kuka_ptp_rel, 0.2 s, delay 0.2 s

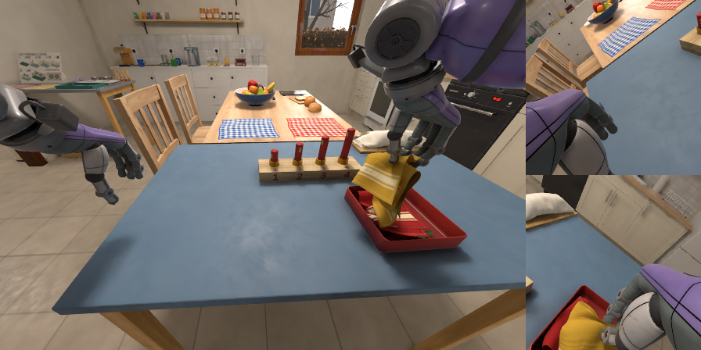R joints 169 45 -114 103 -90 115 -50, 527 -283 164, 0 1 -100, 10 -100 -1, 1, tips 17 39 123, 22 55 126, 3 54 125, -13 49 122. L joints 150 70 -90 123 77 -79 53, 524 248 123, 0 0 -100, -100 2 0, 60, tips 15 -10 124, 21 -84 126, 4 -84 125, -13 -85 121. Torso joints 201. Base. Camera 235 -4 337, 82 -4 -57, -5 -100 0

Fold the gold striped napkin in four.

R: PTP_REL {A1 -1.35, A2 -3.63, A3 0.59, A4 -1.12, A5 1.45, A6 -0.16, A7 2.99}
R: GRIP(0.0)
L: PTP_REL {A1 0.05, A2 -0.04, A3 0.03, A4 -0.01, A5 0.04, A6 -0.06, A7 0.01}
L: GRIP(59.3)
